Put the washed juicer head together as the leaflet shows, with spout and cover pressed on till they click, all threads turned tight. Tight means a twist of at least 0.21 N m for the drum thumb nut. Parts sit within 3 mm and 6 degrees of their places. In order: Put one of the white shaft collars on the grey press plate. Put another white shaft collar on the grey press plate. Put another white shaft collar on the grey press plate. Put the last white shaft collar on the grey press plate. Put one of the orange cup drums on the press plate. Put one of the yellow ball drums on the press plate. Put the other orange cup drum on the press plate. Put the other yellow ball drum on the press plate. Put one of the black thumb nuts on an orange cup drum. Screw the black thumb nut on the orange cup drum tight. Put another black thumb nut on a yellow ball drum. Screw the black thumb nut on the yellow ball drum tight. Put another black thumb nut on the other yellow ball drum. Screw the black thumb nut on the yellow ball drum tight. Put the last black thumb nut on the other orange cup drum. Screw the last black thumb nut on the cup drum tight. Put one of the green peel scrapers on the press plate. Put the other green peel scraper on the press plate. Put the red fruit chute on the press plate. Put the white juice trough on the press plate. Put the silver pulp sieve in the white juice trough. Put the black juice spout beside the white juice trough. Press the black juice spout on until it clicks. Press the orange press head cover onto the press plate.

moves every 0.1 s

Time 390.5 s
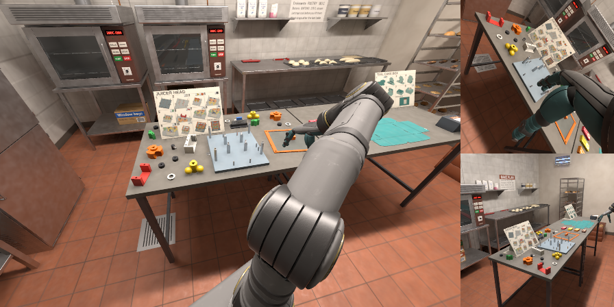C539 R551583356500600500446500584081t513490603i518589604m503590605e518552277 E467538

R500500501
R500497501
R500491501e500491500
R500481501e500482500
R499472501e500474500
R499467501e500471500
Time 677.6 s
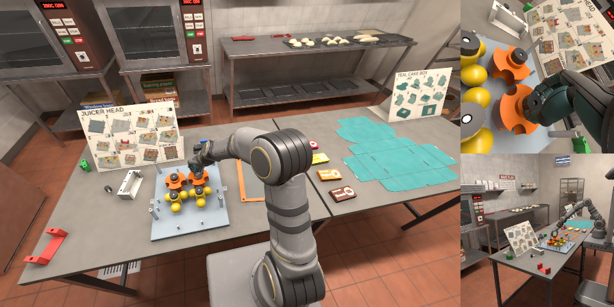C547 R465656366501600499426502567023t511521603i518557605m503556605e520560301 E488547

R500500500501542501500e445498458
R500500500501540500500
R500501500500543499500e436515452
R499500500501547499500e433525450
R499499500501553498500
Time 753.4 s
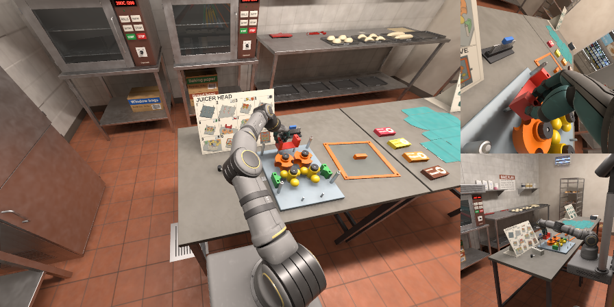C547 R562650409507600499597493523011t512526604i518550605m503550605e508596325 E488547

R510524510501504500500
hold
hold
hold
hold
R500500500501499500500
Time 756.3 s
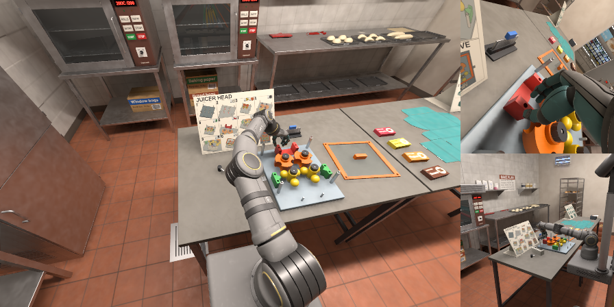C547 R561654410506600501598494521027t512519605i518558605m503559606e509600327 E488547

R446472480500508502500
R436487477500509502500
R432499475500509503500
R432510475500509503500
R433518475500509503500
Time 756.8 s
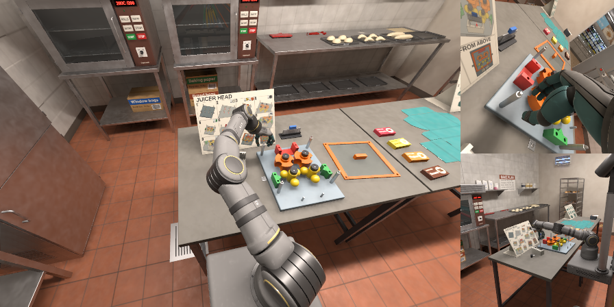C547 R537649402503600501599497510033t512517605i518562605m503563606e497596319 E488547

R434524476499509502500e473513482
R437526477499509502500e476517484
R445523480499507502500e481515488
R457519484500506502500
R473512490
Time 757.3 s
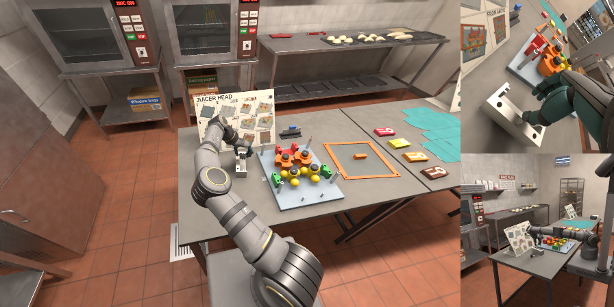C547 R514658393501600500600499499033t512517605i518562605m503563606e488601313 E488547

R486506495
hold
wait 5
R501500500
hold
hold
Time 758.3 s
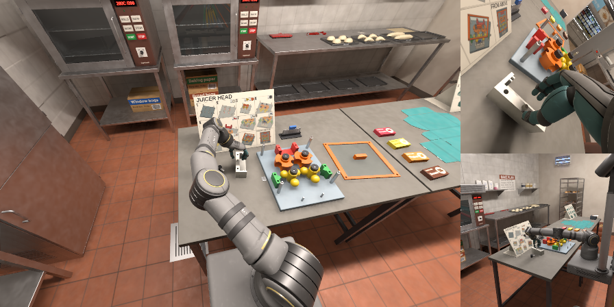C547 R510659392500600501600500498033t512517605i518562605m503563606e487602312 E488547

R502506500
R502513500499500500500t501504500i500497500m500496499
R501517500t501506500i500495500m500494499
R501518500i500495500
R500518500t500505500i500495500m500495500
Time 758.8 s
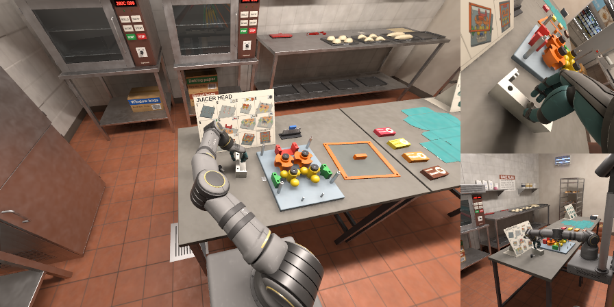C547 R510665392500600500600500498023t513522605i518557605m503557605e487604313 E488547

R501517500t500504500i500495500m500495500
R501512500t500504500i500495500
Rt500504500i500495500m500495500
Rt500499500i500494500m500495500
Rt500503499i500498499m501500500
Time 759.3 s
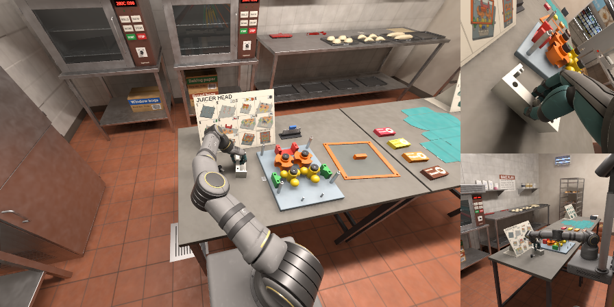C547 R510668392500600500600500498015t513523605i518551606m503551606e487606313 E488547

Rt500510497i499495498m501499499
Rt501516495i499493497m501498498
Rt501516495i499492497m500496498
R501499500i500491497
R501493500
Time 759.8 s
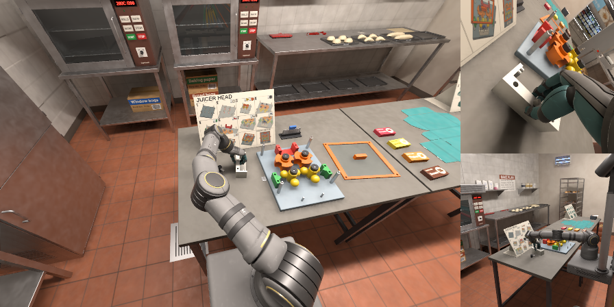C547 R510668392500600500600500498013t513526604i518551605m504552605e487606313 E488547

R501485500
R500480500
R500479500
R501484500
R501490500
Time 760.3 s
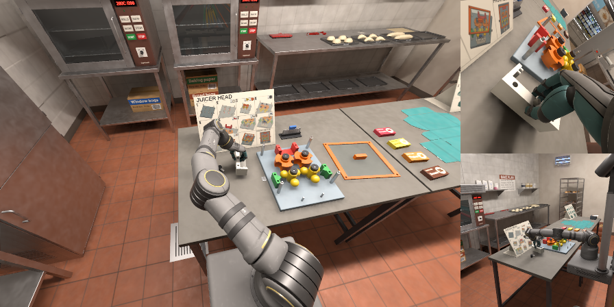C547 R510662392500600500600500498013t513526604i518551605m503552605e487603312 E488547

hold
hold
hold
hold
R510491502500496500500t503515496
R520481503500490500500
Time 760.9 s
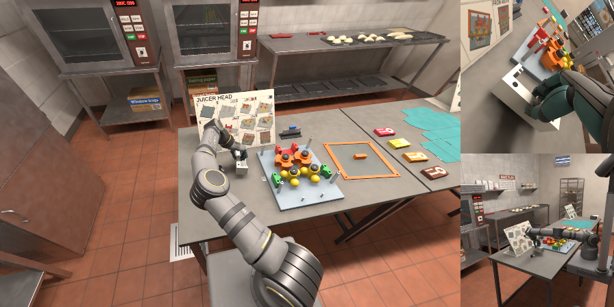C547 R511660392500600500600500500013t513526604i518552605m503552605e487602312 E488547

R534468505501484500500
R543460505501479500500
R549456504500476500500
R551455502500475500500e509461487
R552461500500475500500
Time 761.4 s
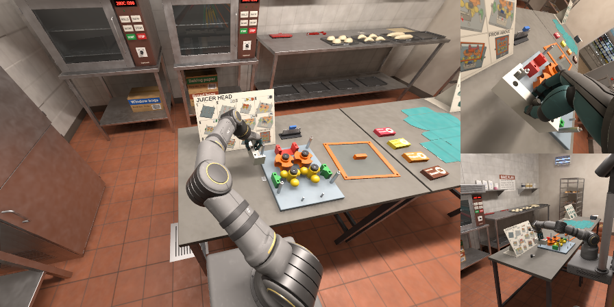C547 R528645394499600500596501528013t514526605i518552605m503552605e488589308 E488547

R552469497501475499500
R552480494501474499500
R552489491501474499500
R551496488500474499500
R550499485500475499500
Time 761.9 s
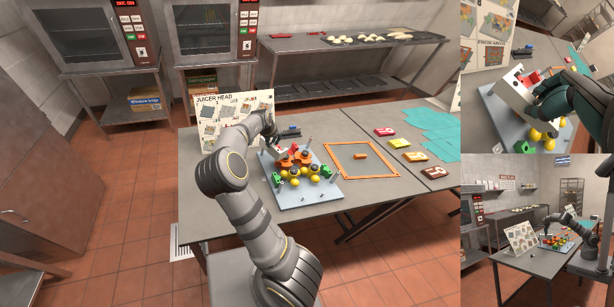C547 R548639391500600501581500559013t514526605i518552605m503552605e496574304 E488547

R548501482500475500500
R547501478501475500500
R545501475501474500500
R543501471501474500500
R540500468501474499500
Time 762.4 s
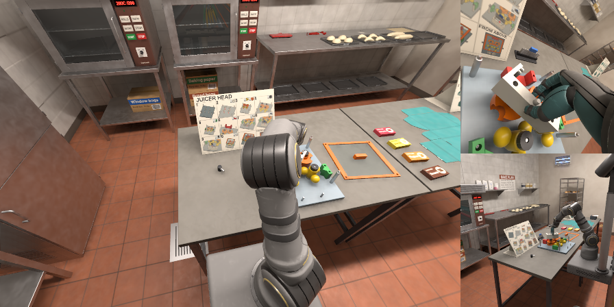C547 R565640382499600501556500583013t514526605i518552605m503552605e517558298 E488547

R537499465501474499500
R534498463501474499500
R533498461501474499500
R531499459501474499500
R529500457501474499500
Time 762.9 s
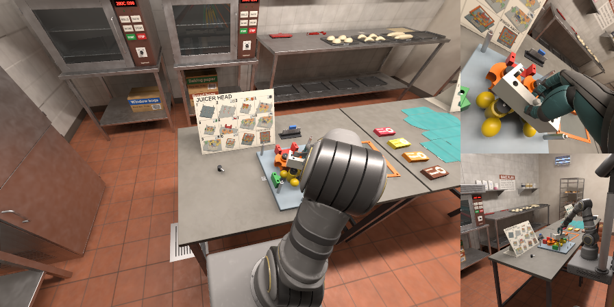C547 R578640367499600501525499597013t514526605i518552605m503552605e537551286 E488547

R526504456501474499500
R524510455501474499500
R521520455501474499500
R518529457501475499500
R513534467501481499500
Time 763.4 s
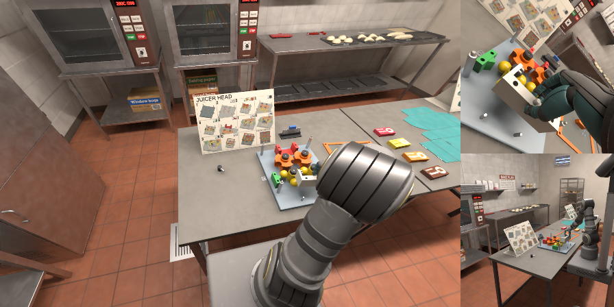C547 R587647349499600502491498600013t514526605i518552605m503552605e544552284 E488547

R508534478500487499500
R504525488
hold
hold
hold
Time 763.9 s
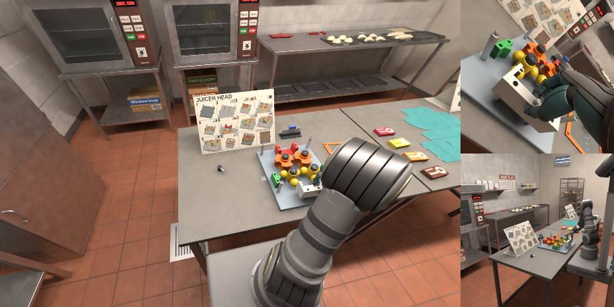C547 R588654345500600502482498598013t514526605i518552605m503552605e548554289 E488547

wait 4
R499500501
Rt501514495i499490496m500495498
hold
R499499501
hold
R500499501
hold
hold
R500500500500498500500
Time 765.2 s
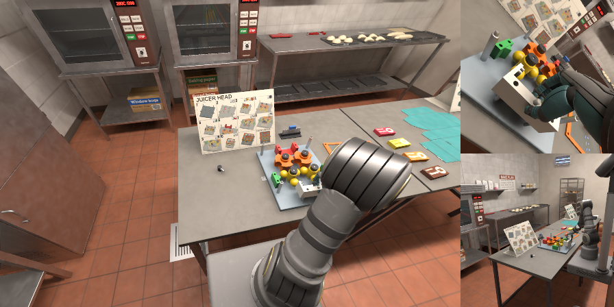C547 R588655345500600502482498598013t513526604i518552605m503552605e548554289 E488547

R500500500499496500500
R500500500499495499500
hold
hold
hold
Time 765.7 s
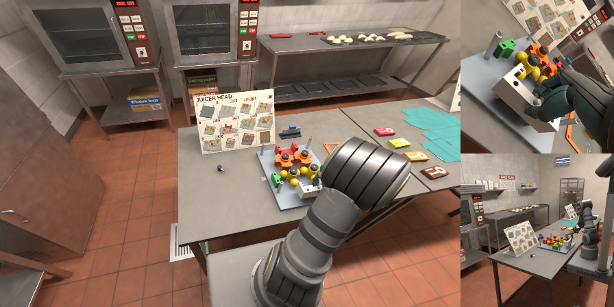C547 R588655345501600501478499598013t513526604i518552605m503552605e548554289 E488547

hold
R500501500
R500504500
R500509500
R500514500
R500518501
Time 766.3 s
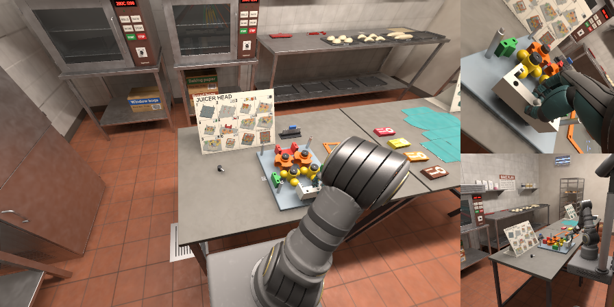C547 R588657345501600501478499597013t513526604i518552605m503552605e549555291 E488547

R499519501
R499518500
R499512500e503506510
R500506500
hold
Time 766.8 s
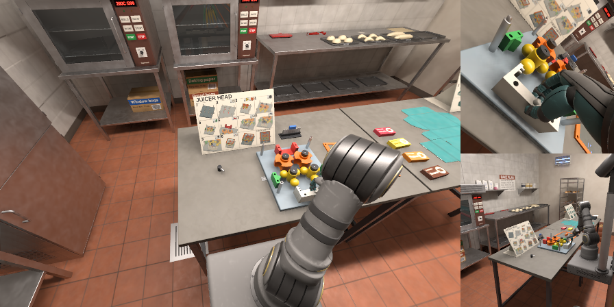C547 R588663345500600501478499598013t513526604i518552605m503552605e551557295 E488547

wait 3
Rt500507498i500495499m500498499
R500499500t501500500i500499500m500499500
Rt500499500i500501500m500501500
R500497501t500499500i500502500m500502500
R501490504t500498500i500502500m500503500
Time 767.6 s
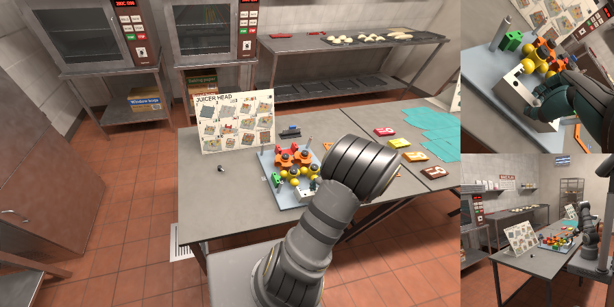C547 R588663345501600501478499598017t514524605i518554605m503554605e551557295 E488547

R502481510500501500500t500501500i500499500m500500499
R505471521t500495500i500504500m500505500
R507466534499503500500t500489499i500510500m500510500
R510467547499503501500t499485499i500514500m500514501
R512472554499504501500t499489500
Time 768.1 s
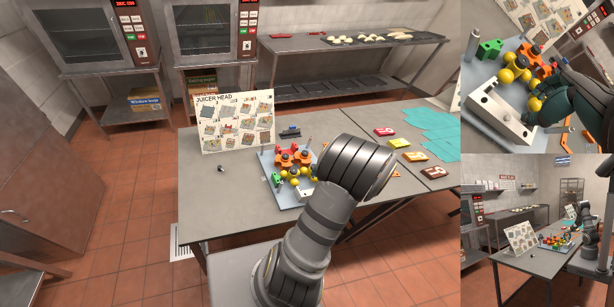C547 R590652356500600500480500598040t513512604i518565606m503565605e549556294 E488547

R513480557499504501500t499495500
R512487555500504500500
R509498543t500501500
R506507530
R503510516500502500500
